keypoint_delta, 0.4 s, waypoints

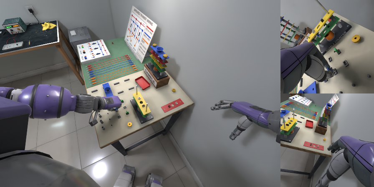R 322 405 154, -17 99 -3, -16 0 99, 96, tips 15 -12 123, 21 106 124, 4 106 125, -13 107 122. L -145 568 296, -10 97 23, -89 1 -45, 2, tips 18 -35 124, 16 -59 125, 6 -45 62, -10 -43 55. Base. Camera 606, 0 82 58, 100 0 0

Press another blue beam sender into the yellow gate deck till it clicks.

R500500500t500500500i500500500r500500500 L501500500502500502494500498t499484494i502517493m500500501r500500500 B500500500
